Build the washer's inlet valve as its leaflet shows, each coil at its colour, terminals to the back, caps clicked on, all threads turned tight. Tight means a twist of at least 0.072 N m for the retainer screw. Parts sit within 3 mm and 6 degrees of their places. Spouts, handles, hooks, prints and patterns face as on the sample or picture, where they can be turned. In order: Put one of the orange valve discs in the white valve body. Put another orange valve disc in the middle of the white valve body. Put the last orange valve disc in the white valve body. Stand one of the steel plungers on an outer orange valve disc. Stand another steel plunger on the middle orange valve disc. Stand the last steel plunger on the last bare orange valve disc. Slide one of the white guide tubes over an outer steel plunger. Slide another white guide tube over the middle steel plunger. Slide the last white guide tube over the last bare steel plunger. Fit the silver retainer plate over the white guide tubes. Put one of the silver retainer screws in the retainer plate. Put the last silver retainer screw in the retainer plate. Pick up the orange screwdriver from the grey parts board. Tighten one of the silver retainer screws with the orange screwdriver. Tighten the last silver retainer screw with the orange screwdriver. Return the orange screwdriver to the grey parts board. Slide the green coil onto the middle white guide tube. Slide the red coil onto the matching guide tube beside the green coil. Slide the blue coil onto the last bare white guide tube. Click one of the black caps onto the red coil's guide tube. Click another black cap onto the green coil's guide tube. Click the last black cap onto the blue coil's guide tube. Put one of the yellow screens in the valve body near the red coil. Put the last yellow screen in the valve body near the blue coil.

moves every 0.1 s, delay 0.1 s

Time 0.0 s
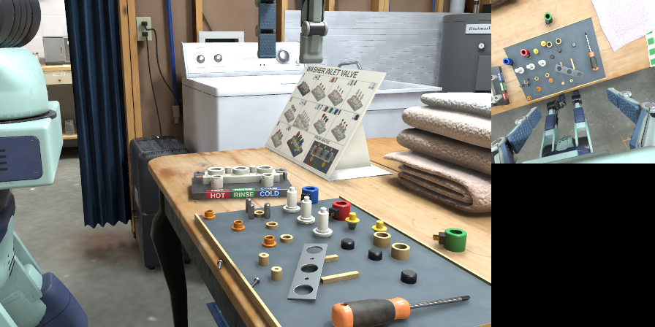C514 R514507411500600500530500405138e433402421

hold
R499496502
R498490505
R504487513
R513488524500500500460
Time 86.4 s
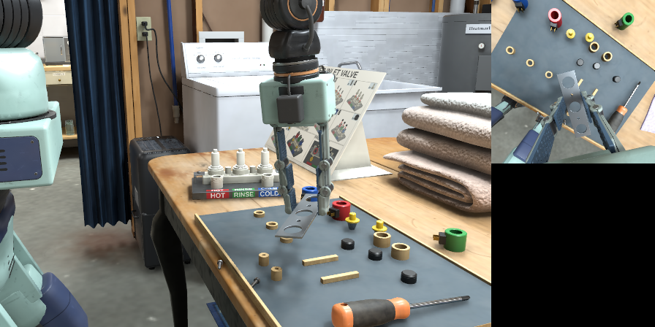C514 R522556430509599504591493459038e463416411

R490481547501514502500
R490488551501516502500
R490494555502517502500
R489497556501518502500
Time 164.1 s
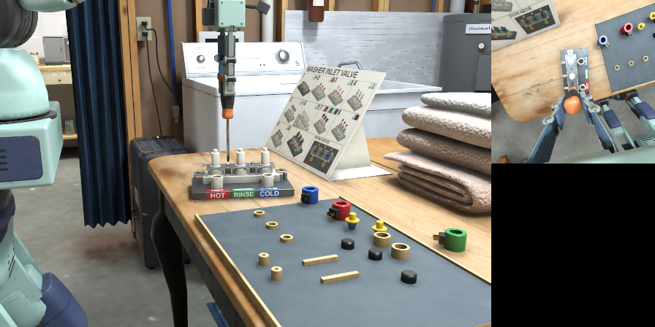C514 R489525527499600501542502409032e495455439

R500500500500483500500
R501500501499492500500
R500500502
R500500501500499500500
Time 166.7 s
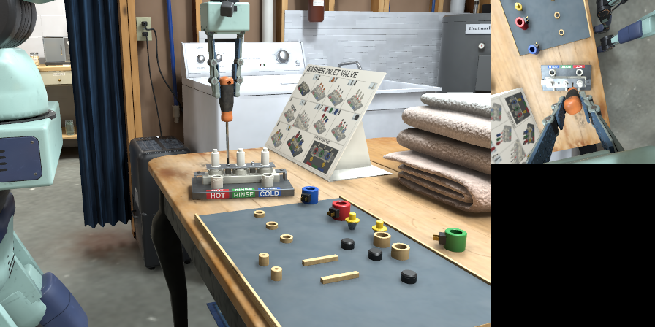C514 R488527528499600502402500480032e485439441

R502505500499548501500
R500504500499548500500
R500504499499547500500
R500505499499547500500
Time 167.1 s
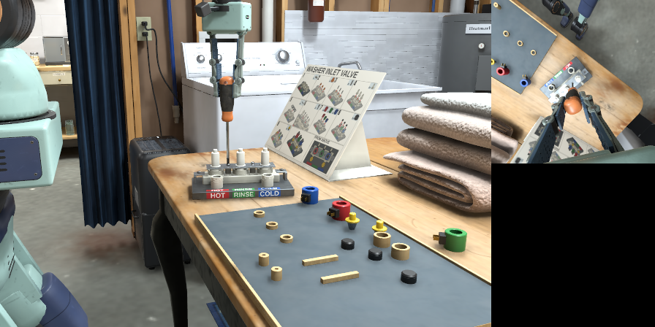C514 R489527529499600502413498549032e480433443

R501505499499547501500
R501505499499548501500
R501505499499548501500
R500504499499547500500
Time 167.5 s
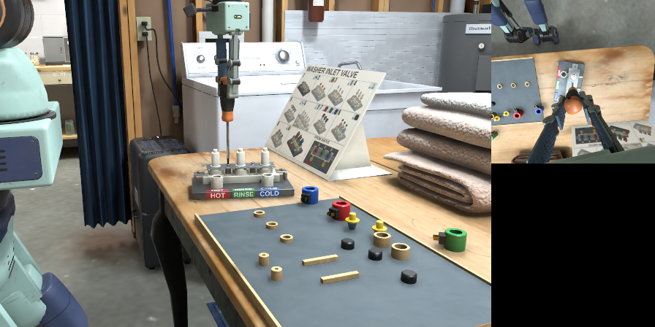C514 R489527528499600502474498597032e474428446

R499505499499547500500
R501505499499547501500
R501505498500547501500
R501505500499548501500
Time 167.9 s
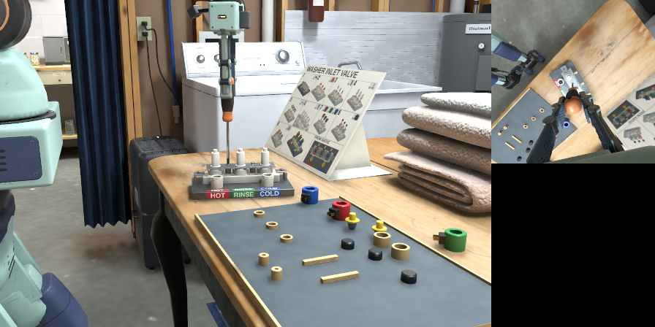C514 R490527528499600501534499594032e468424448

R499505500499547500500
R499504500499541500500
R499505499500534500500
R500505499500521500500
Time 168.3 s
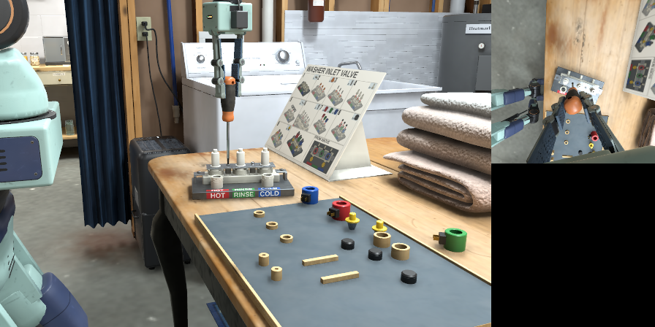C514 R489527528499600501583500555032e464421451

R500504499500509500500
hold
hold
R500500499500498500500
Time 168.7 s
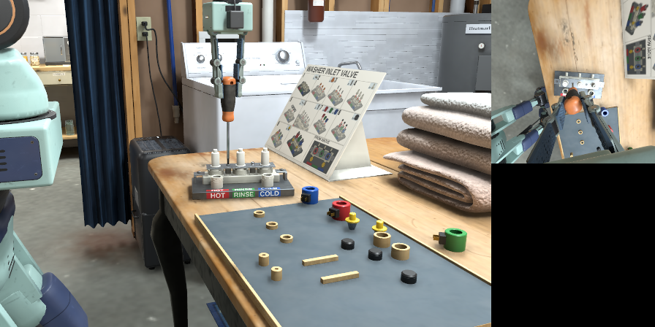C514 R489527528499600501590501544032e463421451

R500496499500495500500e504501496
R500494501499487500500e512506493
R501496502499477500500e519510490
R501499502500462500500e520512490
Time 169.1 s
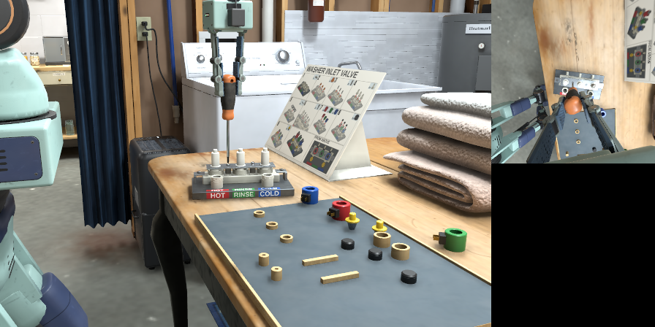C514 R489526528499600501582501557032e468423449

R500500500501449500500
R500500500501443500500
R500500502500443500500
R498500501500443499500
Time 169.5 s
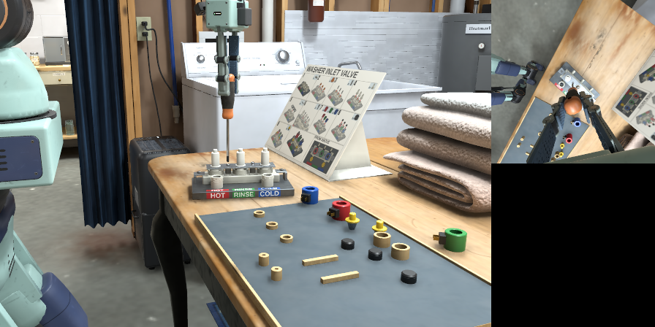C514 R489526528499600501520499598032e475428445

R497501501500442499500
R499500501500441500500e518518493
R499500501500443500500
R499501500500441500500
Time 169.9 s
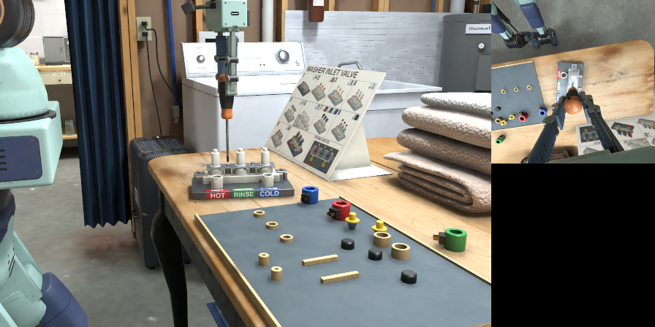C514 R489526529499600501430499571032e482435443

R498500500500441500500e511513496
R499500500500442500500
R499500500500441500500
R499501499500442500500
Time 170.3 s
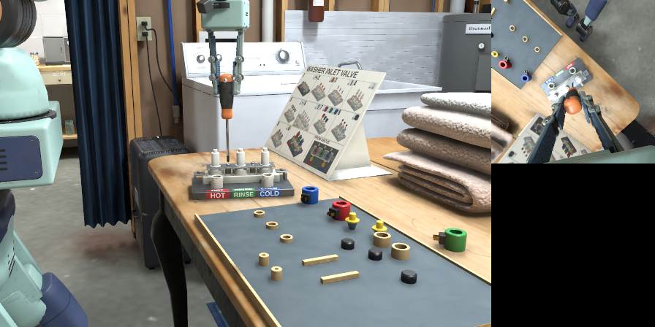C514 R489526529499600501400499502032e487441441

R499501498500442500500
R499500499500441500500
R500500499500442500500
R500500499500441500500
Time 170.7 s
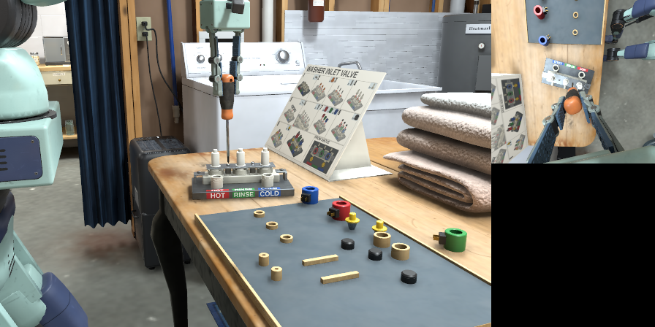C514 R488526528499600501436500424032e491448439

R500500499500442500500e510519499
R501500499500442500500
R501500499500444500500
R501500499500455500500
